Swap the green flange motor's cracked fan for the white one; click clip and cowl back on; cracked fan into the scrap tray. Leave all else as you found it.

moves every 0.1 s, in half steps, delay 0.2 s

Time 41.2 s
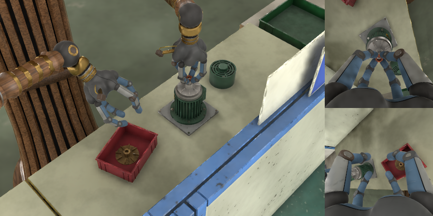C548 R465774490562577483432563537070t500455679i545500679m500545679r455500679e356694426 L518788543500600500415500552016t500517678i516500678m500482679r481500678e491746640

L496520501t499475484
L497520500t499475484
L497522500t499475484m500538473
L497530500i464500473m500538472r535500475
L497534500
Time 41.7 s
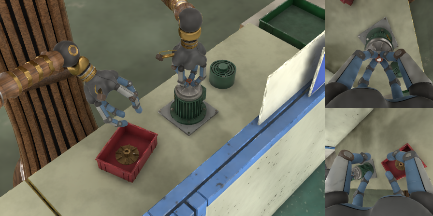C548 R465774491562577483432563537070t500455679i545500679m500545679r455500679e356694426 L518792544500600500415500552016t500517678i516500678m500482679r481500678e489748641

hold
L497528500
L497514500
L497504500
L496496501
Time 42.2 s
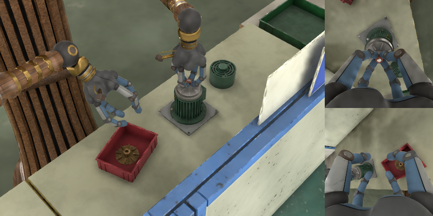C548 R465774491562577483432563537070t500455679i545500679m500545679r455500679e356694426 L518793544501600500415501552015t500517678i516500678m500482678r481500677e489748641

L496492501
L496492501
hold
hold
hold
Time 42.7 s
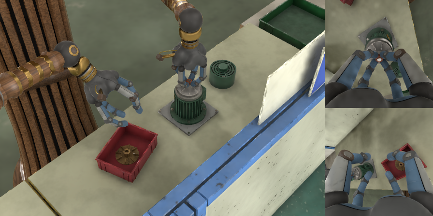C548 R466774490562577483432563537070t500455679i545500679m500545679r455500679e356694426 L518792544500600500415500552016t500518678i516500678m500482679r480500678e489748640

Lt500484491i477500486m500525486r523500487
Lt500497499i496500498m500505498r504500498
Lt500501500i501500500m500499500r499500500
Lt500501499i501500499m500499499r499500499
Lt500502499i501500499m500499499r499500499
Lt500502499i502500499m500499499r499500499
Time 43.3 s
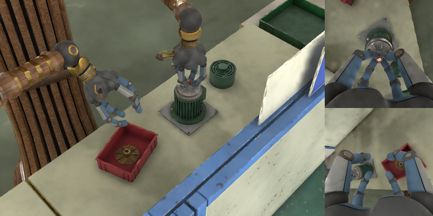C548 R465774490562577483432563537070t500455679i545500679m500545679r455500679e356694426 L518792544500600500415500552019t500519679i518500679m499480680r478500679e489748641

Lt500506500i508500500m500493499r494500500
Lr494500500
Lt500504501m501495500r496500501
Li503500501r500500501
L498492501t500505500i506500500m500496500r497500500
